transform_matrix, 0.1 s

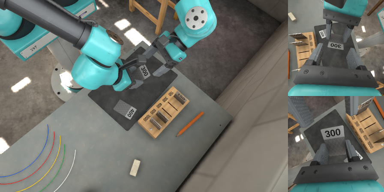R 661 -10 136, 25 61 -75, 92 -40 -1, 50. L 688 53 182, -27 -69 -68, -93 37 0, 68. Camera 841 -216 680, -18 30 -94, 75 66 7
right matrix: 0.305 0.918 0.255 0.661 0.685 -0.397 0.611 -0.010 0.662 -0.012 -0.749 0.136; gripper: 0.050
left matrix: -0.251 -0.930 -0.267 0.688 -0.628 0.367 -0.686 0.053 0.736 -0.004 -0.677 0.182; gripper: 0.068

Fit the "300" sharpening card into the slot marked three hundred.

right matrix: 0.288 0.924 0.252 0.661 0.683 -0.383 0.622 -0.010 0.671 -0.007 -0.742 0.137; gripper: 0.040
left matrix: -0.248 -0.929 -0.276 0.686 -0.619 0.371 -0.692 0.053 0.745 -0.001 -0.667 0.183
